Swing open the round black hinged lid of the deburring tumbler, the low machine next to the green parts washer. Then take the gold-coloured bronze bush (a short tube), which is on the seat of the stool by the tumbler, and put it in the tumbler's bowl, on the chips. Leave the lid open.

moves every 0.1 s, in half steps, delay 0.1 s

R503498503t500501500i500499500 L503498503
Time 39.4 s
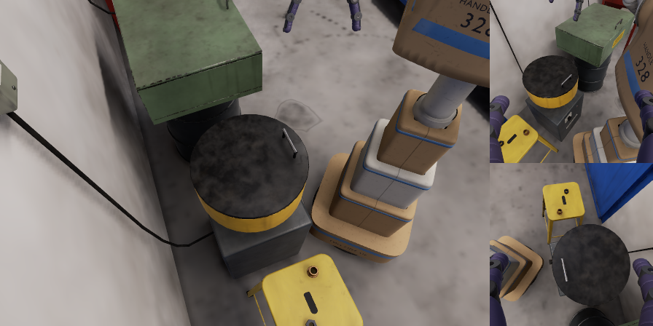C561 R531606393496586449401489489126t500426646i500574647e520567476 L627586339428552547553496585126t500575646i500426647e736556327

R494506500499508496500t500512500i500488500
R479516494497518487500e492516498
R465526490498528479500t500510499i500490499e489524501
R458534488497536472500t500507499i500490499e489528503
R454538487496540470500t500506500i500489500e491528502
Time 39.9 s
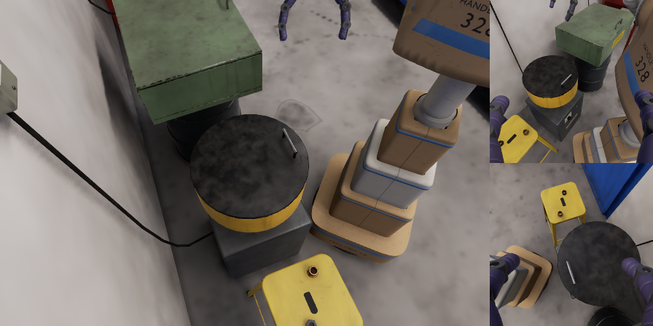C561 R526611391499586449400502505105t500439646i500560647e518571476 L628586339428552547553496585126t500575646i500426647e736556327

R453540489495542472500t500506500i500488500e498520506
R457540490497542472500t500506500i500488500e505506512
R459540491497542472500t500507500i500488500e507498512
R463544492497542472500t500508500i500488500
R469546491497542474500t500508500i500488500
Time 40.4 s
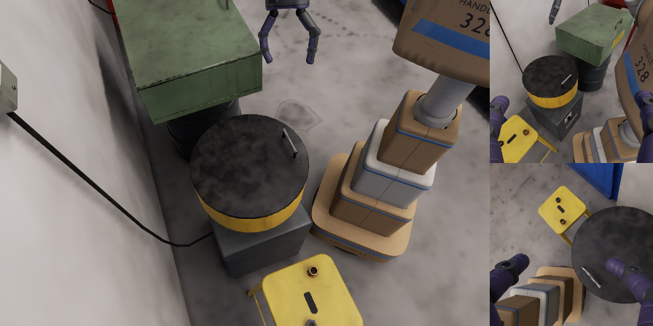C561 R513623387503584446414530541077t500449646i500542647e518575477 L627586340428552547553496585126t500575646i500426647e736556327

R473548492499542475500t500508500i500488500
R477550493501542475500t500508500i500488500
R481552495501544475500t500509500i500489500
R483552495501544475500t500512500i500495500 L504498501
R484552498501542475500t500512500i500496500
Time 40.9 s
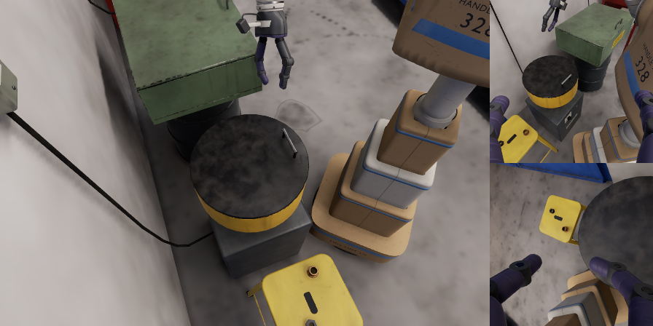C561 R506638384503584445447548570046t500463646i500525647e516579477 L627586339428552547553496585126t500575646i500426647e736556327

R488554499503542476500t500512500
R493556502502544478500t500503499i500492498
R498558506504546478500t500510497i500481494
R506558508503544480500t500504499i500495499
R510560509503544480500t500510498i500492497
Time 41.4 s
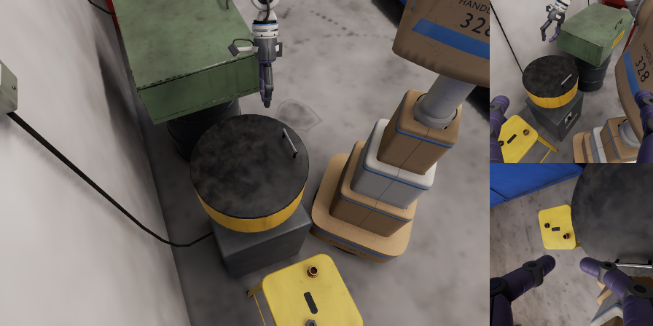C561 R502655384500585447492553585018t500478644i500513644e514582474 L627586339428552547553496585126t500575646i500426647e736556327

R509560511505544481500t500497502i500511503
R511562513505544481500t500496502
R515562515505544483500i500510503
R520562518505548483500
R527562522506548485500
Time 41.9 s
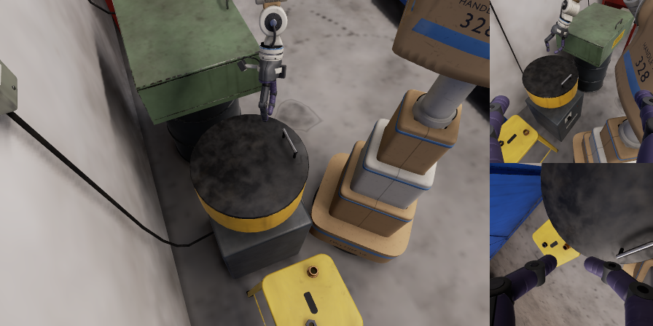C561 R505673388494588453538546580028t500477646i500522646e512586471 L627586339428552547553496585126t500575646i500426647e736556327

R532562528508546488500
R537562531508546488500
R540562534507548490500
R542562535509548490500
R542560535509546490500
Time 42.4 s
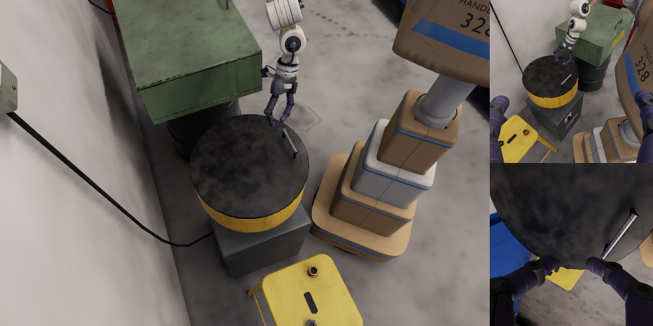C561 R513691396486592463575534557029t500476646i500523647e509593467 L627586339428552547553496585126t500575646i500426647e736556327

R537552531508542492500
R528540525506532493500
R518524516503518497500
R508508508502508499500
hold
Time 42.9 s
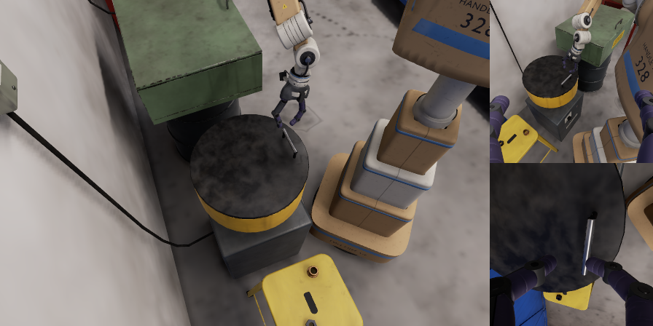C561 R521703402483595473590526534029t500476646i500523647e508603462 L627586339428552547553496585126t500575646i500426647e736556327

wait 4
R503496503
hold
R504496501
R504496501
hold
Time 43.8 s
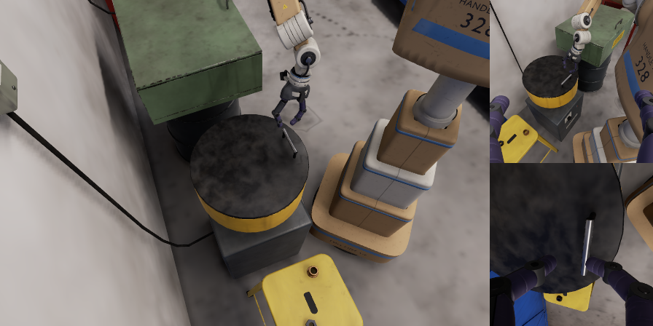C561 R521702402483595474590526534029t500476646i500523647e508604461 L627586339428552547553496585126t500575646i500426647e736556327

R504502501
R514520496
R522538489
R522544488
R518544488
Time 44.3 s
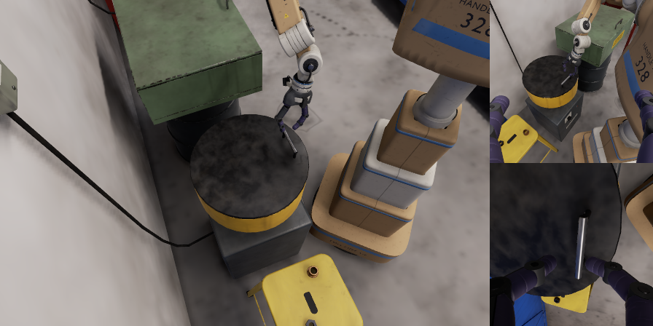C561 R523708401483595474590526534029t500476646i500523647e508608459 L627586339428552547553496585126t500575646i500426647e736556327

R509538490
R504532493
R500528494
R498526493
R496526493
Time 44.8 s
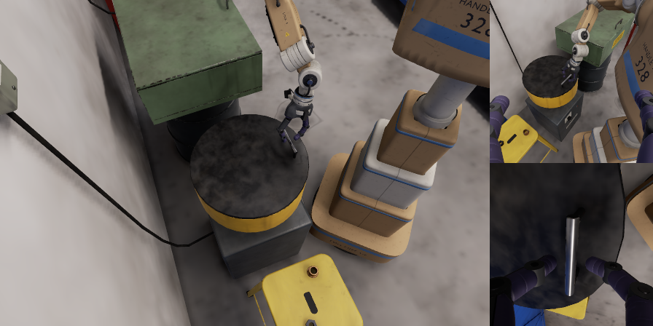C561 R525719398483595474590526534029t500476646i500523647e510617455 L627586339428552547553496585126t500575646i500426647e736556327

R497522495
R501512498
hold
hold
Rt500501500i500499500
Rt500505500i500495500
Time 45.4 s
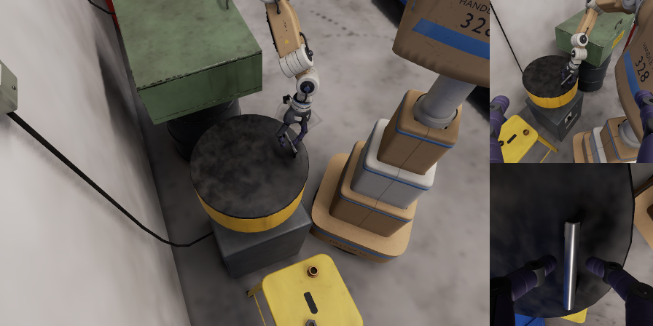C561 R524723397483595474590526534029t500476646i500523647e511621454 L627586339428552547553496585126t500575646i500426647e736556327

hold
Rt500505500i500495500
Rt500505500i500495500
Rt500505500i500495500
Rt500505500i500495500
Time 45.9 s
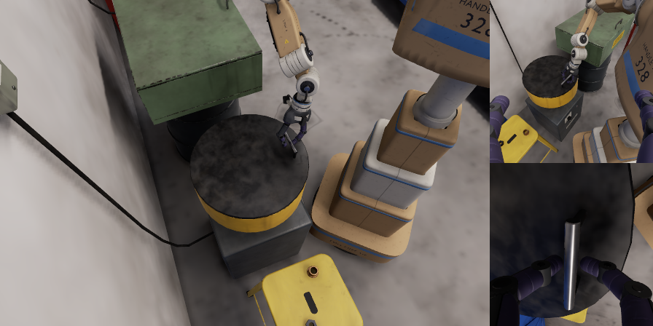C561 R524723397483595474590526534015t500484646i500516647e511621454 L627586339428552547553496585126t500575646i500426647e736556327

Rt500505500i500495500
Rt500505500i500495500
Rt500505500i500495500
Rt500505500i500495500
Rt500505500i500495500
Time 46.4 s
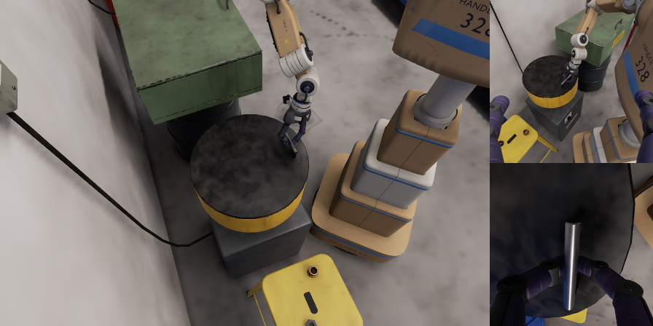C561 R524723397483595474590526534002t500491646i500510647e511621454 L627586339428552547553496585126t500575646i500426647e736556327

Rt500503499i500495498
R500486500498498499500t500511494i500484491
R498470499t500512493i500482490
R494446498494498498500t500505497i500493496
R488420497492498498500t500513493i500478488
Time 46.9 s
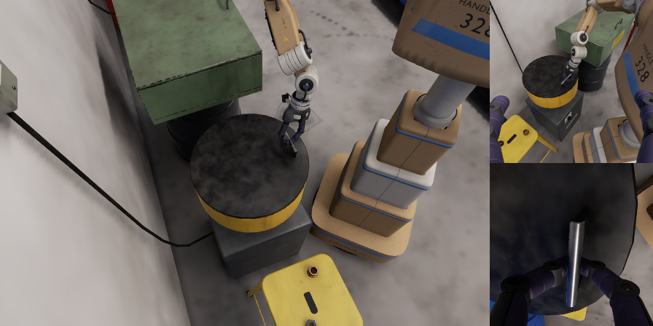C561 R523720396484595473590526535000t500495645i500506646e510619454 L627586339428552547553496585126t500575646i500426647e736556327

R483404493492498498500t500521487i500465476
R477386493490498497500i500462473
R471386492490498497500t500521487i500462473
R466394488493498496500t500522487i500465475
R464402488493498496500
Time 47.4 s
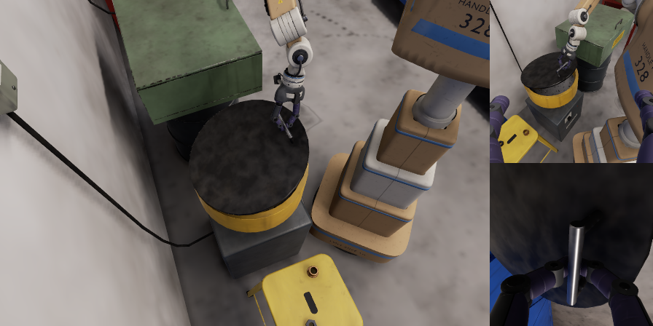C561 R516695394486593465590526534000t500496645i500504645e508601462 L627586339428552547553496585126t500575646i500426647e736556327

R458402486491498495500i500467476
R455406483491496495500
R449406482490498497500
R443410480490498497500t500522486i500467477
R439412479490498497500
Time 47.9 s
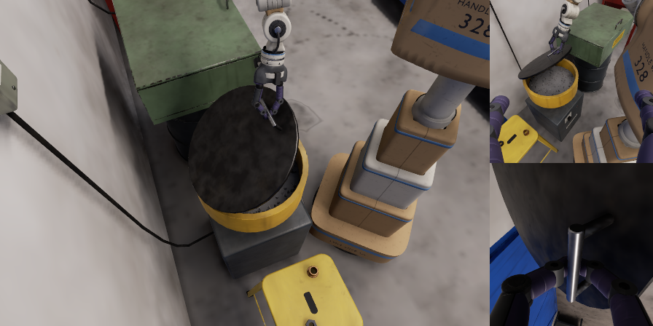C561 R502673388491590458591525534000t500496645i500504645e510588469 L627586339428552547553496585126t500575646i500426647e737556327

R436416478490498497500
R434420477490498497500
R445432480492498498500
R458444486494498500500t500523485
R476456491
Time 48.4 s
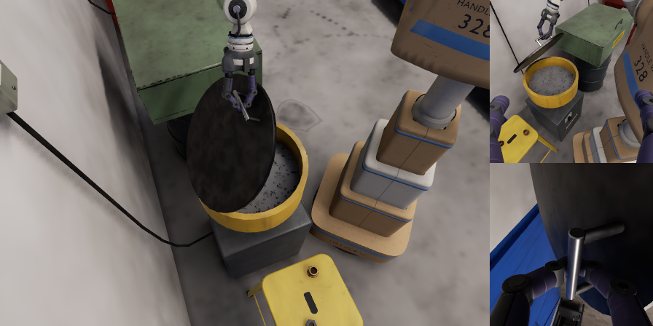C561 R485657382495588452591524535000t500497645i500503645e509589467 L627586339428552547553496585126t500575646i500426647e737556327

R492466498
R503472503496502501500
hold
hold
Rt500522486i500469478
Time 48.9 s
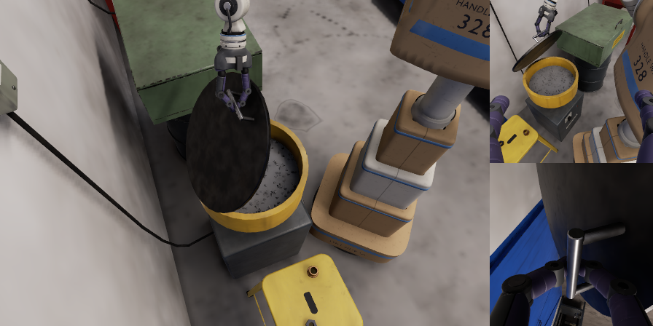C561 R482656381496587452591523534000t500496645i500503645e509591465 L627586339428552547553496585126t500575646i500426647e737556327

R506490500t500511494i500484491
Rt500499500i500500501
R506486502t500497500i500503500
R504486501t500497500i500505500
R503490503t500491499i500511499
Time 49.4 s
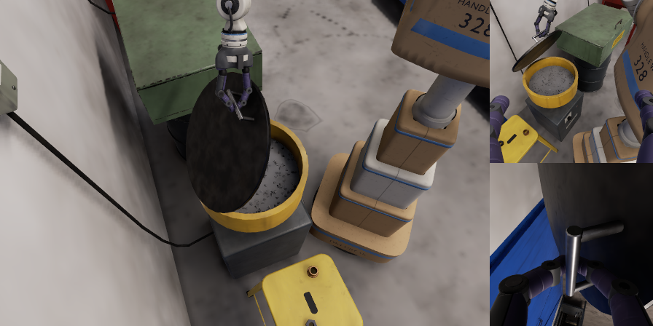C561 R483655381495587451591525534000t500491647i500507647e509591465 L628586340428552547553496585126t500575646i500426647e737556327

R505490505499500502500t500485498i500516498
R510476517496498507500t500484498i500516498
R519458530490496512500t500492500i500509500
R526440541487494515500t500499501i500502501
R532432549485494517500t500503501i500498501
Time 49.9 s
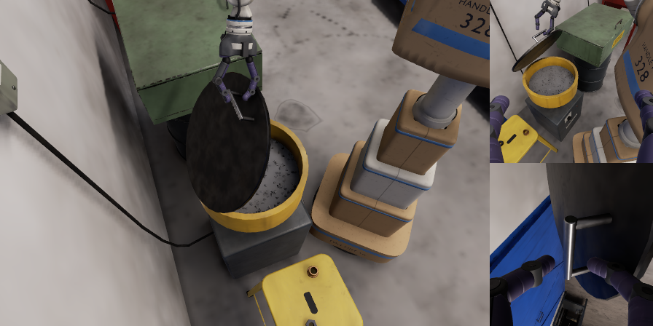C561 R485648385490584446588532534033t500475645i500525646e512584471 L627586339428552547553496585126t500575646i500426647e736556327

R534438555482494518500
R535454562482492518500
R534498572482492518500e585494580
R535538583482492518500e590520579
R536556587482492518500e590534571
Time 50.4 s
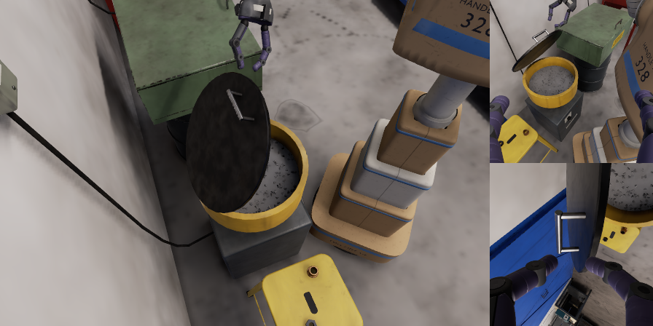C561 R493639402480572433578553533028t500478646i500522646e533573493 L628586339428552547553496585126t500575646i500426647e736556327

R532558584482494518500e586544557
R523568565480492519500e565558543
R512580539479492523500e526562520
R494588507478492525500e478562498
R478588483481492524500
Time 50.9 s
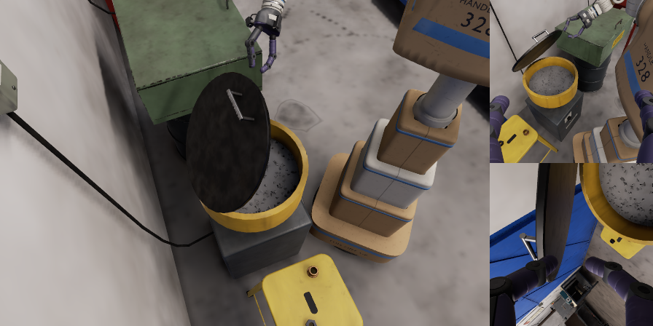C561 R498658417472552419564573525028t500478646i500522646e551586507 L628586340428552547553496585126t500575646i500426647e736556327

R466570474486494521500
R462540473489498516500
R459506476495502509500
R455478477500504506500
R445454472505508505500
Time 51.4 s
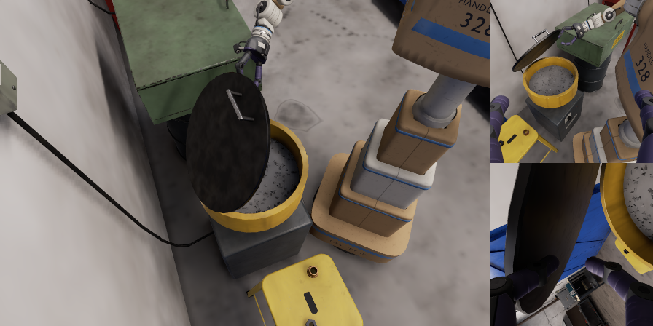C561 R488670411468538413551584518025t500481645i500522646e541604502 L627586340428552547553496585126t500575646i500426647e736556327

R433442465508510502500t500495501
R426438459508510502500t500493502
R427444457507510504500t500492502
R425450456507512504500t500492502e457490467
R423454456507512504500t500492501e453496460
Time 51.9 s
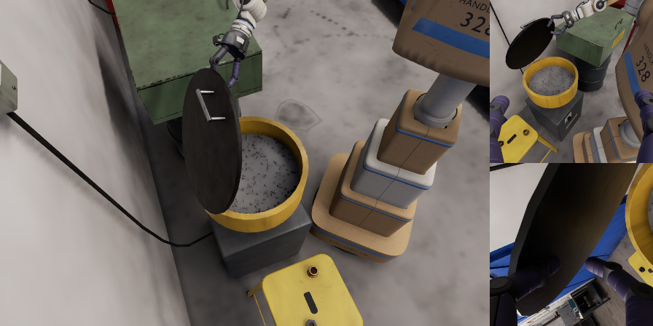C561 R469657402459541419550585518025t500481645i500522646e532599496 L627586340428552547553496585126t500575646i500426647e736556327

R421456457507510504500t500491502e454492458
R419460456505510504500t500488503
R417466456505512504500t500486504
R417472456507512504500t500486504
R424480460507512504500t500485504
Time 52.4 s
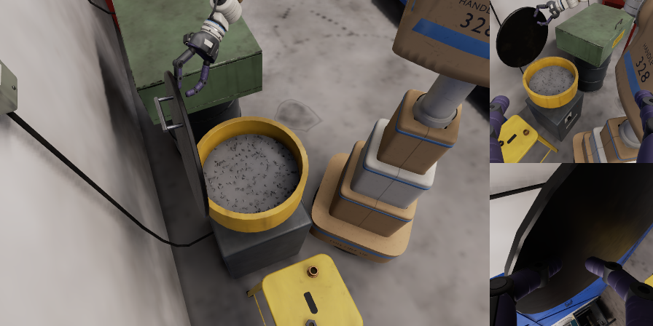C561 R448649391450544425549585518024t500482644i500522646e520598484 L627586340428552547553496585126t500575646i500426647e736556327

R433486465505512504500t500486503
R445490472503510503500t500487503
R457492477501506502500
R476494489501504502500
Rt500492502
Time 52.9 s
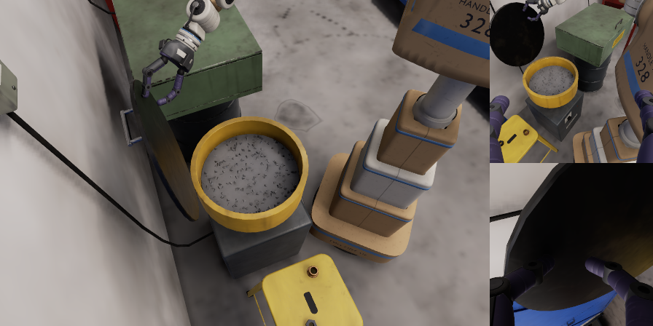C561 R432647384444546431548586518031t500474647i500522646e511597469 L627586339428552547553496585126t500575646i500426647e736556327

R500494500t500493501
Rt500494501
R506496500500500500500t500488500i500507500
R532500499503494503500t500482499i500512500
R563506499509488507500t500483499
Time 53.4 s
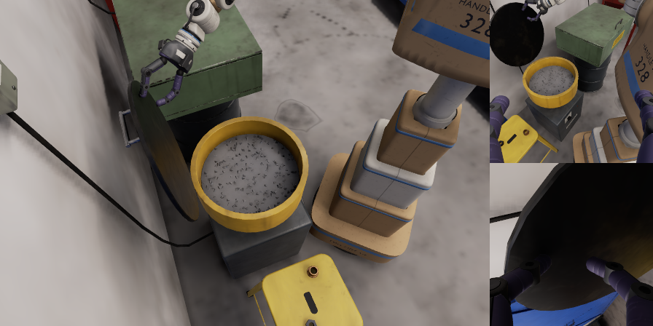C561 R433647383444546431547586519042t500467647i500525646e510597469 L627586339428552547553496585126t500575646i500426647e736556327

R589510502512484510500t500498499
R606512501514480510500t500507500
R609514497515476513500t500509500e523504536
R605516490515474513500e518504526
R587520479517474513500e506504508
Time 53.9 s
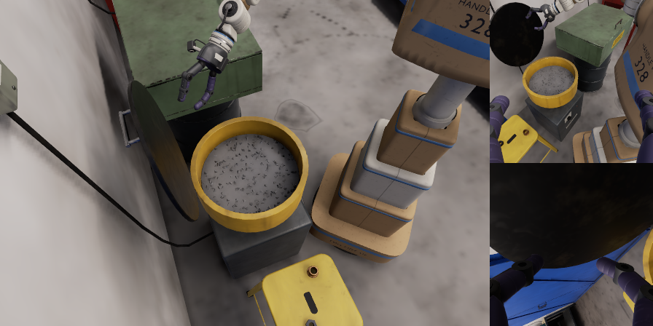C561 R458651383451549428532587537053t500464646i500534646e516597479 L628586340428552547553496585126t500575646i500426647e736556327

R571522470517472513500e493498490
R559522460519470514500e483498472
R550522454518472516500
R543522452517472515500
R542522454517472515500
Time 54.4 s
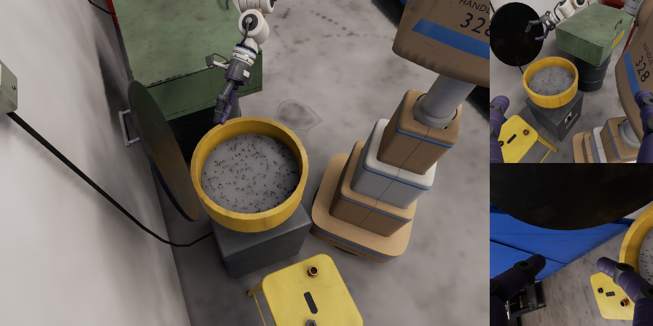C561 R475658372463555425508582557052t500465646i500534646e514597476 L627586339428552547553496585126t500575646i500426647e736556327

R542522454518472516500
R540520453518474516500
R543522452518474516500
R543522452518472516500
R543520452519472514500
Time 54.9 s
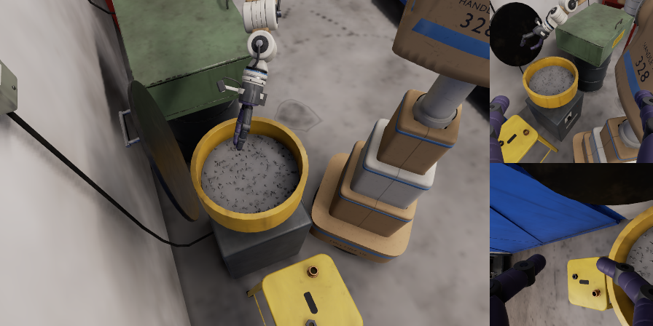C561 R484665360472562427483572568052t500465646i500534646e508597463 L627586339428552547553496585126t500575646i500426647e736556327

R542520454517474513500
R545520452517474515500
R547522453518474516500
R552522454518474516500
R559522454518472516500e499496416
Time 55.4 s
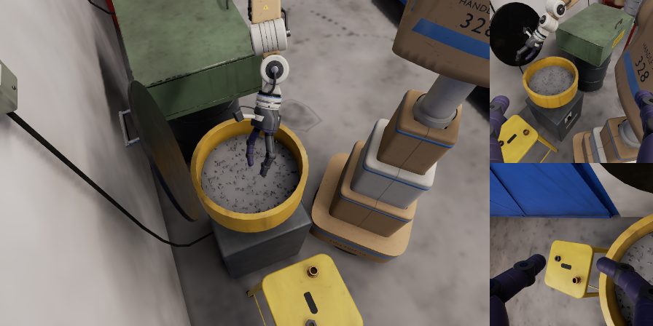C561 R498673345482572433453554570052t500465646i500534646e504597445 L627586339428552547553496585126t500575646i500426647e736556327

R564524456518474516500e502490411
R569524455518474516500
R571524456517474515500
R571524456517474515500
R573524454518472516500
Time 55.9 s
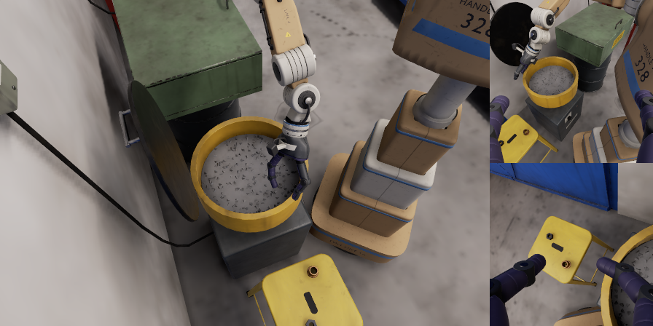C561 R515681332487580442429534562052t500465646i500534646e506596422 L627586339428552547553496585126t500575646i500426647e736555327

R571524456518474516500
R573524456518474516500
R573526456518472516500
R570524457517474515500
R570524457517474515500
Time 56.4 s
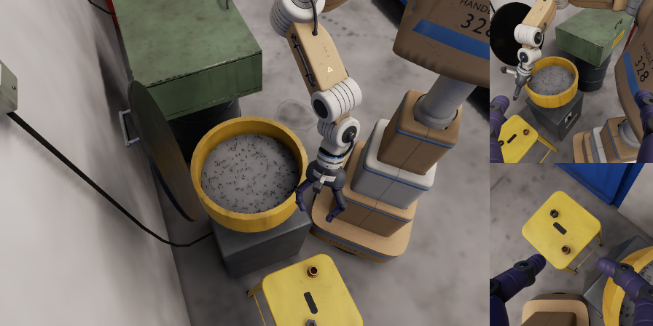C561 R535689320488588454412512545052t500465646i500534646e518598396 L628586339428552547553496585126t500575646i500426647e736555327

R557520466515478513500
R542512476510484509500
R524504488505492505500
hold
hold
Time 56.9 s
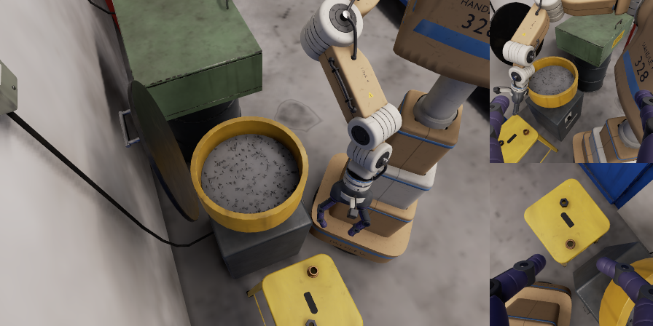C561 R546694312487591461405500532052t500465646i500534646e533600381 L628586339428552547553496585126t500575646i500426647e736555327

hold
hold
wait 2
R497498503
hold
hold
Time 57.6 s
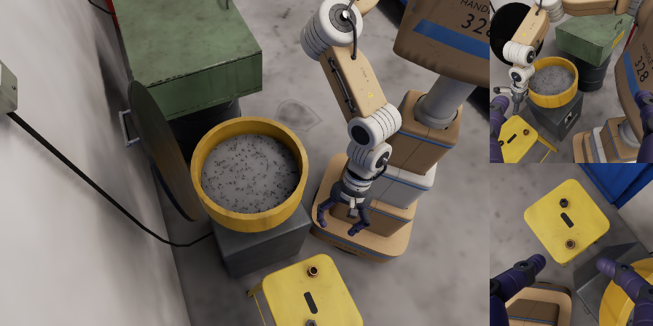C561 R546694313487591461405500532052t500465646i500534646e533600381 L628586339428552547553496585126t500575646i500426647e736556327

hold
R501500504
R501506504e503508497 L501506504e496518493
R499514502e503518497 L501516504e496536486
R499524502e502530499 L499526502e496546486
R499532502e502540499 L499532502e495550488
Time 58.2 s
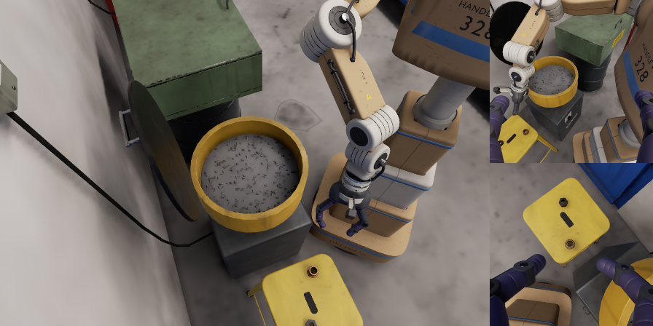C561 R546696313487591461405500532052t500465646i500534646e533602381 L628588339428552547553496585126t500575646i500426647e736559326

R501542504e502548499 L499542504e495556488
R501548504e502552499 L499548504e495558488
R499548502e502552499 L501548504e495558488
R499542502e502548499 L501542504e496554491
R501536502e502542499 L499536502e496546493
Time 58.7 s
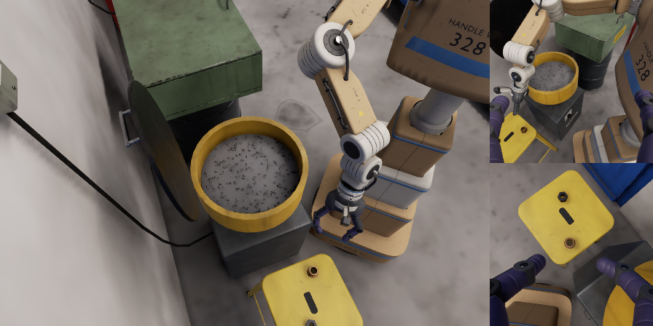C561 R546709313487591461405500532052t500465646i500534646e533615381 L628601339428552547553496585126t500575646i500426647e736575323

R501538504e502544499 L499538502e496546493
R499536504e501542498 L501538504e495546495
R499538504e501544498 L501538504e495548495
R499540504e502546499 L499540504e494550492
R499540502e502544499 L499538504e494548492
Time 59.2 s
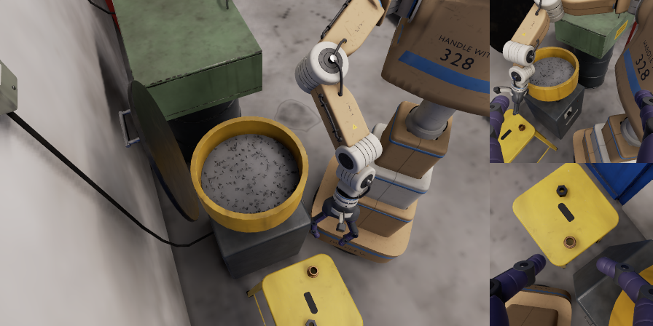C561 R546719313487591461405500532052t500465646i500534646e532626381 L628612339428552547553496585126t500575646i500426647e736588322

R499534502e501540498 L499534504e495544495
R501536504e501544498 L499538504e495548495
R501538504e501546498 L501540504e494550492
R499536502e502544499 L501538502e496548493
R499536502e502542499 L499536502e495544495
